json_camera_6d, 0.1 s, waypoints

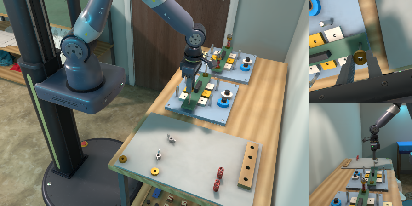R 144 -63 1083, 0 79 62, -41 56 -72, 25. Base. Camera 1531, 1 -79 -62
{"arm": {"position": [0.144, -0.063, 1.083], "rotation": [0.912, 0.252, -0.324, -0.411, 0.562, -0.718], "gripper": 0.025}, "base": [0.000, 0.000, 0.000]}

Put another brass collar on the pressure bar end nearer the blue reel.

{"arm": {"position": [0.144, -0.056, 1.088], "rotation": [0.912, 0.257, -0.320, -0.411, 0.560, -0.720], "gripper": 0.000}, "base": [0.000, 0.000, 0.001]}
